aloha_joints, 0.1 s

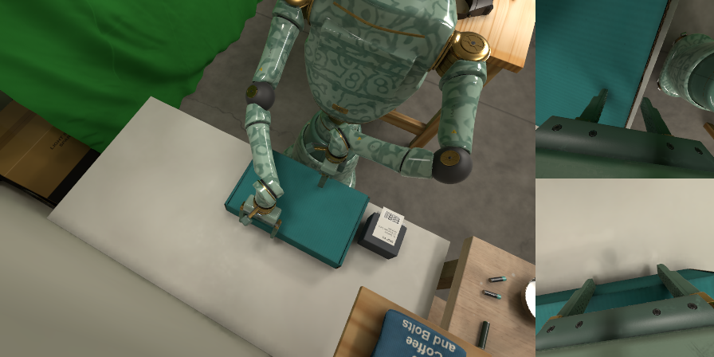R joints 65 2 -65 44 63 -81 -117, 637 -67 849, 33 0 -94, 3 -100 1, 108. L joints 90 19 -118 115 82 -82 42, 373 59 874, 22 0 -98, -98 -3 -22, 58. Torso joints 367. Base. Camera 856 67 1864, -35 -17 -92, -47 88 2
[1.570, 0.326, -2.061, 2.016, 1.423, -1.433, 0.739, 0.53, 1.136, 0.027, -1.141, 0.771, 1.095, -1.408, -2.044, 0.98, 0.367, 0.000, 0.000, 0.000]

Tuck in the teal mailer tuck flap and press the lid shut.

[1.555, 0.324, -2.065, 2.001, 1.413, -1.426, 0.729, 0.53, 1.136, 0.027, -1.142, 0.772, 1.095, -1.409, -2.044, 0.98, 0.367, 0.000, 0.000, 0.000]
